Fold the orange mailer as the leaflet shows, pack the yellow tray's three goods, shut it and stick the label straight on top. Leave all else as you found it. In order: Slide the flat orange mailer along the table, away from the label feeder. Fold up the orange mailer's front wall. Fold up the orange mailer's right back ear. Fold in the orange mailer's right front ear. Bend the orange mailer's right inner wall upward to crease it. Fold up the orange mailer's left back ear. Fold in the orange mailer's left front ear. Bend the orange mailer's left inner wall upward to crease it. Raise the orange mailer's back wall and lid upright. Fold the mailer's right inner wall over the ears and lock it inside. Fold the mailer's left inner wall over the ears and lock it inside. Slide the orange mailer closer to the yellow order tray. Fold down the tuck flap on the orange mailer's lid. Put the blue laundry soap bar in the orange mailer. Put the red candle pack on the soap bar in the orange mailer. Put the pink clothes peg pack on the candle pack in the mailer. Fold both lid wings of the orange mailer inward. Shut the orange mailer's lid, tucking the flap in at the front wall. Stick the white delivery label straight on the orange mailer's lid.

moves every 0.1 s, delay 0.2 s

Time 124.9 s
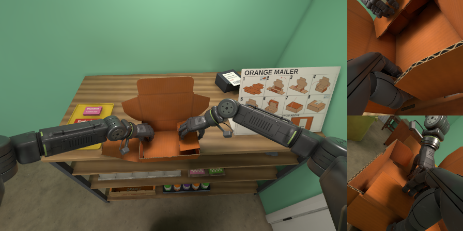C550 R517639339483599500401483498058t512504604i518573605m503576605r490575602l477576591e596588288 L471653345500598517408507460000t511466603i517456605m504456605r488456602l475457593e398579286 E497549

hold
Rm501484499 Lt507471484m502512493r501504498l502504498
hold
R503512498t501498500i499502500m501487500r500504500l500503499 Lm502513492
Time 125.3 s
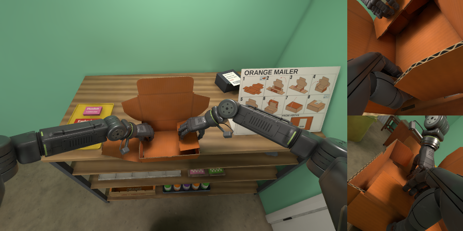C550 R517639339483598500402483498059t513504604i518575605m503577604r490575602l477576591e596588288 L471653345500598517408507460000t511465603i517456605m502456605r489456602l475457593e398579286 E497549

R504506495501502494500t501491500i499509500m501493502r500509500l500507497 L502501502500497500500m503514491
R504499492502505493500t501485499i499513500m501500504r500514500l500509496 L504501504500494500500m503513492
R506495487503511493500t500487498i500512498m502502504 L507501504500492500500m500510495
R506493484503517493500i500507498m502503503l500506497 L506501504500492500500
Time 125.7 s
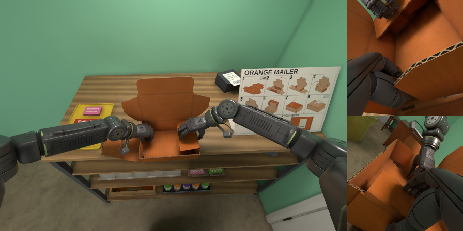C550 R517639338484599501401484499067t513499605i517580605m503577604r489581602l477581589e597587287 L471653345500599517409507459000t511466603i517456605m504457605r489457602l475458592e399580286 E497549

R505494484503521493500t499499500i501503500m502502502r500502500 L504503503m502512493r500502499
R503495485503523492500m502502500 L502504501i499519490m503513492
R502496487503523491500i500499501m501502500 L500506500
R501497488503523491500m501501499 L500507500
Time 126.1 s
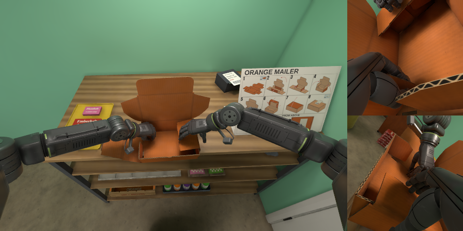C550 R519637334492599507402491516081t513489603i518591604m504585608r489590602l477588586e603584283 L473653346499599517412507453000t512465603i517455605m502457605r489458601l476460591e400582285 E497549

R500497489502523491500m500500499 Lm502511494r501500500l499500500
R499497489502524491500m500500499
R497497490501524491500
R496497491501524492500m499499500 L499505500t505471483m503513492r500501500l501501500
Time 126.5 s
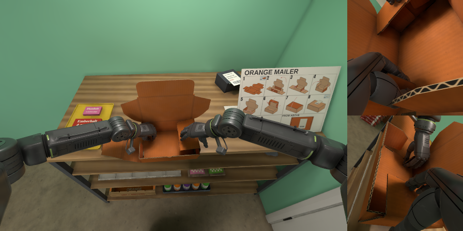C550 R520636331504599510409500540081t512490603i517589604m505589606r489590602l477588586e604585282 L473653347499598517412508453000t512466603i517455605m502458604r489458601l476460591e400582286 E497549

R495499491502523494500
R495500492504523497500
R494502492506523501500m499498500 Lm501510494
R494503492508522505500
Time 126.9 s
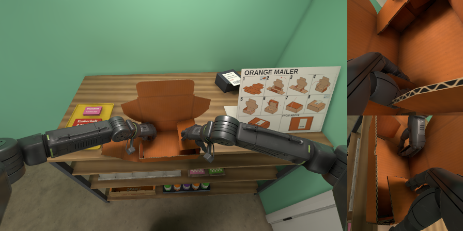C550 R519635327515598509423506563081t512490603i517589604m504590605r489590602l477588586e600589283 L473653347499598517412508453000t512466603i517455605m503458605r489458602l477460591e400582286 E497549

R495504493508519506500m499498500 Lm500509495l500499500
R496505494508516506500 Lm499507497
R496505495508513506500
R497506496509511506500e498512489 Lm500510495l501501500
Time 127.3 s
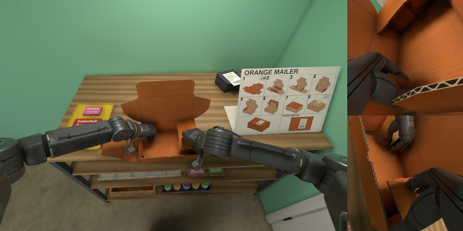C550 R517636325514598514440497580081t513490603i517589604m503589605r489590602l477588586e598596279 L473653347499598517412508453000t512466603i517455605m504457605r489458602l477460591e400582286 E497549

R498507497512507507500
R500507497513504508500 Lt504472484m501511494
R500506498m500499500 Lm503513491
R501504498505500503500 Lm502513492l499500500
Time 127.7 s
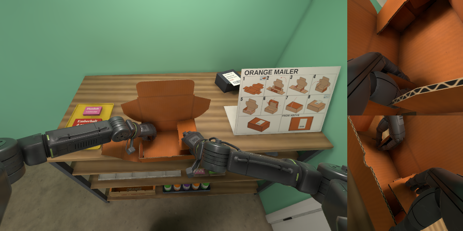C550 R516637325509597524450484585081t513490603i517589604m503589605r489590602l477588586e598600275 L473653347499598518412508452000t512465603i517455605m501458605r489458602l477460592e400582286 E497549

Rm500499500 Lm500509495
hold
hold
Lm503513492l501500500
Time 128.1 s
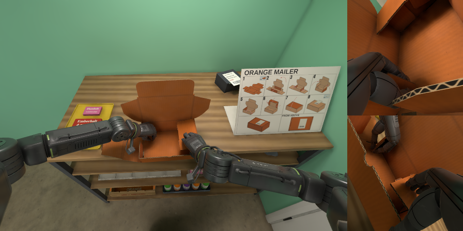C550 R516639324505595530451476584081t513490603i517589604m503590605r489590602l477588586e599600273 L473653347499598517412508453000t512465603i517455605m502458605r489458602l476460592e400582286 E497549

hold
hold
Rm500498501 Lm501511494
hold
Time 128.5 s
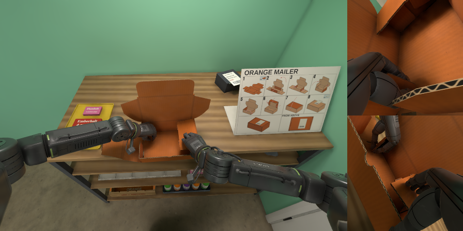C550 R516639324505595530451476584081t513490603i517589604m503590605r489590602l477588586e599600273 L473653347499598518412508453000t512465603i517455605m503458605r489458602l477460592e400582286 E497549

Lm500509495
Rm501498501 Lm498505497
hold
Lm500510494
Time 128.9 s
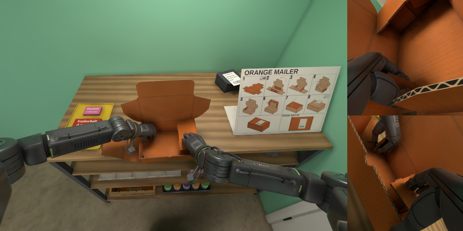C550 R516639324505595530451476584081t513490603i517589604m503590605r489590602l477588586e599600273 L473653347499598518412508452000t512465603i517455605m504457605r489458602l477460592e400582286 E497549

hold
Lm501511493
Lm502513492
hold
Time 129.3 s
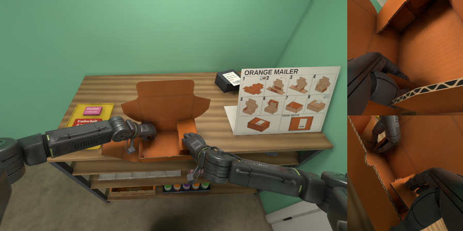C550 R516639324505595530451476584081t513490603i517589604m503590606r489590602l477588586e599600273 L473653347499598517412508452000t512465603i517455605m502457605r489458602l477460592e400582286 E497549

Rm500498500 Lm501511494
Lm500509495
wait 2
Lt503472484i499520489m501511494
Rm501498500
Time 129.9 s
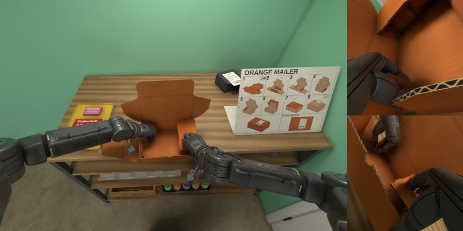C550 R516639324505595530451476584081t513490603i517589604m504590605r489590602l477588586e599600273 L473653347499598518412508452000t512465603i517455605m503457605r489458602l477460592e400582286 E497549

hold
hold
hold
hold
hold
hold
hold
Rm500499500
hold
hold
hold
hold
Rm500498501
hold
hold
hold
hold
hold
hold
Rm499499500
hold
hold
hold
hold
Rm500499501
hold
hold
hold
Lt502473485
Rm501499500
hold
hold
Rm500499500
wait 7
Rm500498500
hold
hold
hold
hold
hold
R500500501499500501500t500505501i500496501m500497500r500498500l500499501
R499499502498499503500t500511501i500490501m500492500r500493500l500495503
R499499503498499504500t500515501i500486501m500487500r500488500l500491505
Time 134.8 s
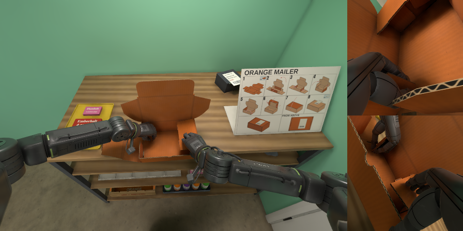C550 R516639324504595530451476584081t513492604i517587605m503589605r489589602l477587586e599600273 L473653347499598518412508452000t512465603i517455605m503457605r489458602l477460592e400582286 E497549

R499498503498499504500i500487500m500487500r500489500l500491504
R499499503497499504500t500504500i500495500m500493500r500491500l500492503
R499499503497499504500t500502500i500497500m500494500l500498501
R499499504497499504500t500501500m500494500r500497500l500498501
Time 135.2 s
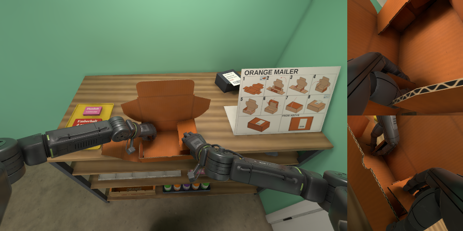C550 R515638325500596528451476584061t513504605i517575605m503579605r490577602l477577591e600599273 L473653347499598518412508452000t512465603i517455605m503457605r489458602l477460592e400582286 E497549

R499498504498499504500m500499500r500497500l500497501
R499498504498499504500t500512500i500494500m500498500r500496500l500495501
R498498504498499504500t501523499i500490500m500496501
R498499504498499503500t501526497i500488499m500494500
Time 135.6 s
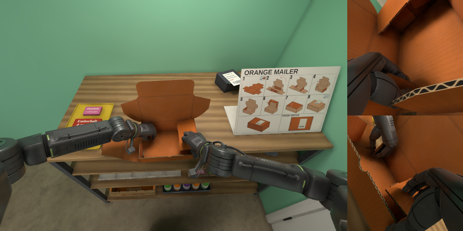C550 R515638326495597525451476584058t513504605i517573605m503577605r490572602l477574592e600598273 L473653347499598518412508452000t512466603i517455605m503457605r489458602l477460592e400582286 E497549

R498499504t501513498i500495500m500497500
R498499503t500509498i500493499m500492499r500495500l500495500
Rt500504499i500496500m500493500r500491500l500491500 Lt501473485i499521488
R498499502t500502500i500498500m500495500
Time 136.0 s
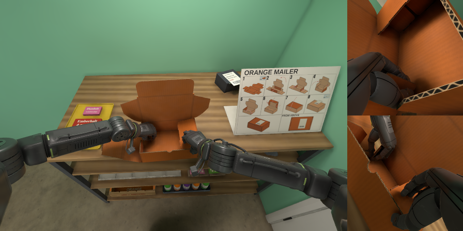C550 R514637327493597523451476584036t513519604i517563605m503572605r490570602l477571592e601598273 L473653347499598518412508452000t512465603i517455605m503457605r489458602l477460592e400582286 E497549

Rt500501500i500501500r500494500
R498501501497499499500t500501500i500502500
R498503501494499498500t500501500m500501501
R498504501492498498500t500501500i500502501
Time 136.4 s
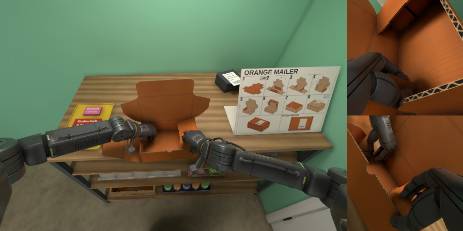C550 R514637328493597523451476584036t513516604i517561605m503567605r489564603l477563592e600597274 L473653347499598518412508452000t511465603i517455605m503457605r489458602l477460592e400582286 E497549

R499505501492498498500t500501500m500501500
R499505502492498498500t500499500
R499505501491498497500i500501500
R499505501491498497500
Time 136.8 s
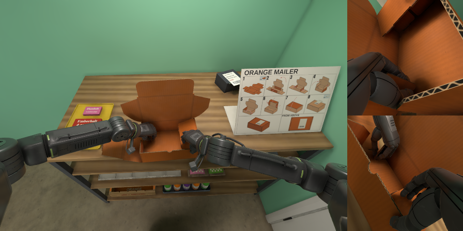C550 R513638328495599515449485584038t513515604i517563606m503568605r489562602l477563592e599596277 L473653347499598518412508452000t511465603i517455605m503457605r489458602l477460592e400582286 E497549

R499505501491499497500
hold
R500503500
hold
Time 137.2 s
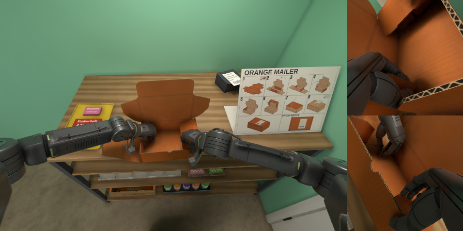C550 R513639328498600506447494585040t513514605i517564605m503568605r490561602l477563592e598595280 L473653347499598518412508452000t511465603i517455605m503457605r489458602l477460592e400582286 E497549

hold
Rt500501500i500499500r500498500l500499500
hold
R501502500499499500500t500499500i500501500m500501500r500501500l500501500
R502502499t500493501i500508501m500506501r500508501l500509500
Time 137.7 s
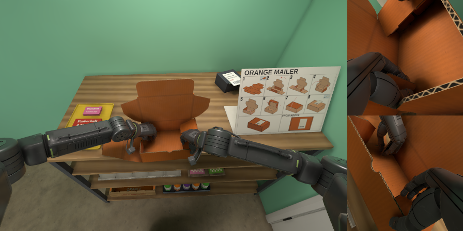C550 R513640328498600505447495585039t513514605i517563605m503568605r490562602l476563592e598595280 L473653347499598518412508452000t511465603i517455605m503457605r489458602l477460592e400582286 E497549

R503502498500497500500t500486500i500516500m500511500r500512501l500517498
R504502496500495501500t500485500i500516500m500512500r500518500l500517497
R505501496500492501500r499516499
R506501496500489501500i500504499r499513499
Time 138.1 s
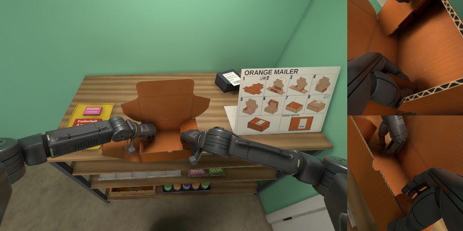C550 R514640328498600505444495583063t513502605i517577606m503578605r490573603l476578591e599594279 L473653347499598518412508452000t511465603i517455605m503457605r489458602l477460592e400582286 E497549

R508501496500487500500r499509499
R509501496500483500500
R510501497500480500500r500499500
R511501498500478500500r500496501
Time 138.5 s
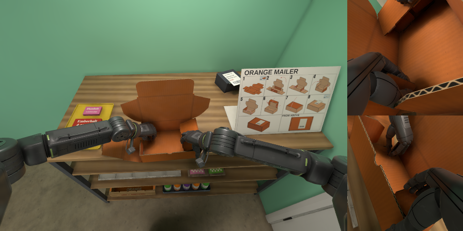C550 R516640326497600504433494574072t513497605i517581605m503583605r489587601l476581589e603591278 L473653347499598518412508452000t511465603i517455605m503457605r489458602l477460592e400582286 E497549

R512501499500477500500e512475505
R513501501500476500500m500497500r500497500e511475506
R513501502499475501500r500497500
R513501504499475501500m500496500
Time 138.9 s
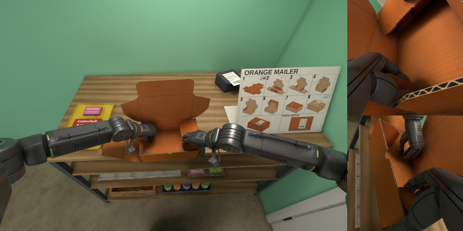C550 R520641326496600504417494555073t513497605i517581605m503584605r489584602l476581589e607584279 L473654347499598518412508452000t511465603i517455605m503457605r489458602l477460592e400582286 E497549

R511501505499476500500m500495501
R510501506500476500500r500497501
R507501506500480500500m500493501
Rr500497501
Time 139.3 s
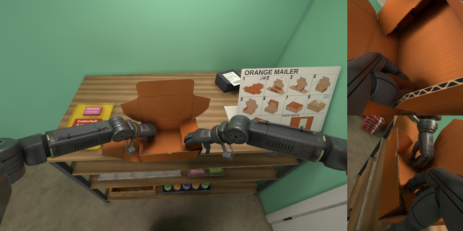C550 R523641327494600502405494530074t513497605i517581605m503585605r489583602l476581589e608578282 L473653347499598518412508452000t511465603i517455605m503457605r489458602l477460592e400582286 E497549

Rm500491500r500496500
R502501500r500497500
Rm500491500r500497500
R502501499499500499500
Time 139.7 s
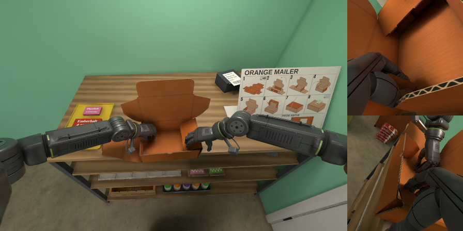C550 R524640328493600502402493519073t513497605i517582605m504584605r489581602l476581589e607578283 L473653347499598518412508452000t511465603i517455605m503457605r489458602l477460592e400582286 E497549

Rm500491500
hold
R501502500499499499500t500502500i500496501m500495501l500497501 Lt502474486i499522488
R502501502500495499500t500504500i500494501m500499501r500499500l500495502
R503501504500489499500i500495500l500495502
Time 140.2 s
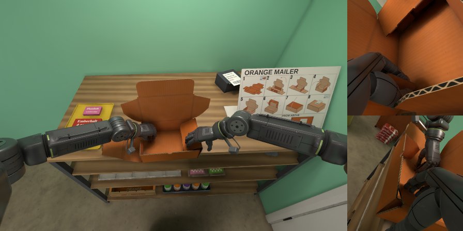C550 R524640328493600501402493519072t513497605i517581605m504583605r489581602l477581589e607578283 L473653347499598518412508452000t511465603i517455605m503457605r489458602l477460592e400582286 E497549

R502501505500485499500t500504500i500501500m500499500l500495501
R501501506499482499500t500503500m499500500l500495500
R500501505499483499500t500503500
R499501505499484500500t500503500l500497500
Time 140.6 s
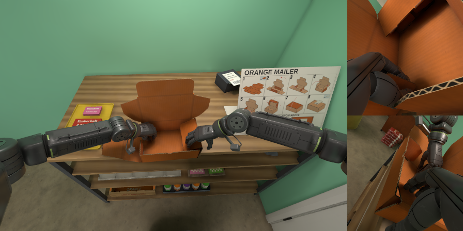C550 R525640329493600501401493507068t513502605i518581605m504584605r490581602l477573592e605579285 L473653347499598518412508452000t511466603i517455605m503457605r489458602l477460592e400582286 E497549

R497501503500489500500t500503500i500499500l500495500
R496501501t500503500r500501500
R495501499t500503500l500496500
R496502499t500503500l500496500
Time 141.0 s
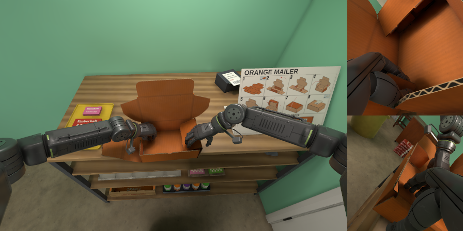C550 R524640331493600499401493491065t513505605i518581605m503584605r490580602l477567592e602580287 L473653347499598518412508452000t511466603i517455605m503457605r489458602l477460592e400582285 E497549

R495503499500500499500t500503500l500496500
R495504499t500503500l500496500
R495505499t500503500l500495500
R495506500l500495500
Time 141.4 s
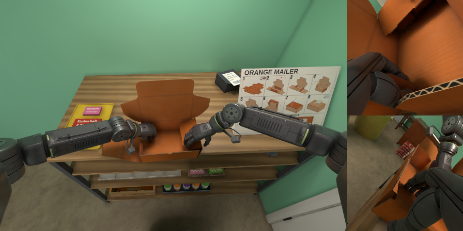C550 R523641331493600499401493490061t513508605i518581605m503583605r490581602l477562592e601580288 L473653347499598518412508452000t511466603i517455605m503457605r489458602l477460592e400582285 E497549

R496509500t500503500l500500499
R497511500t499503500l500502500
R498514500l500502500e495504502
R499515500t500503500e495504502
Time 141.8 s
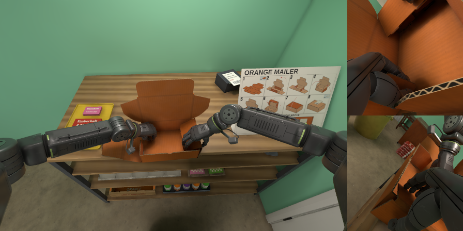C550 R522643331493600499401493490058t513511605i518581605m503583605r490581602l477559591e600582288 L473653347499598518412508452000t511466603i517455605m503457605r489458602l477460592e400582286 E497549

R501515501
R502513501t500502500
R503512501t500503500
R504510501
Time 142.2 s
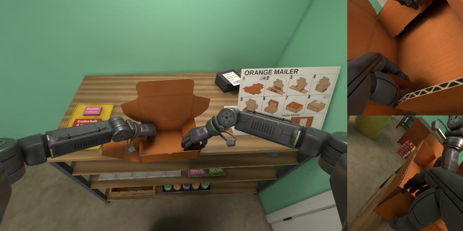C550 R521647331493600499401493490055t513514605i518581605m503583605r490581602l477561592e598583289 L473653347499598518412508452000t511466603i517455605m503457605r489458602l477460592e400582285 E497549

R505508501
R505505501t500503500
R504503501l500499500
R503502501t500503500
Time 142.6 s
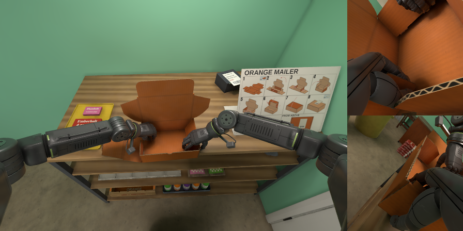C550 R523650331493600499401493490053t513517605i518581605m503583605r490581602l477562592e598584288 L473653347499598518412508452000t511466603i517455605m503457605r489458602l477460592e400582285 E497549

Rt500503500l500499500
Rt500503500l499499500
Rt500503500
Rt500504500l499499500
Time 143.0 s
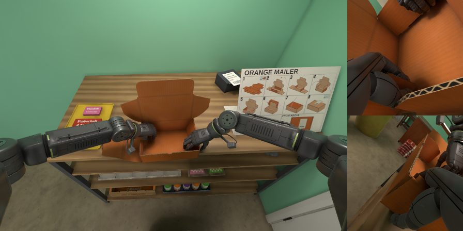C550 R524651332493600499401493490049t513521605i518581605m503583605r490581602l478562591e598584288 L473653347499598518412508452000t511466603i517455605m503457605r489458602l477460592e400582285 E497549

hold
Rt500503500
Rt500503500
hold
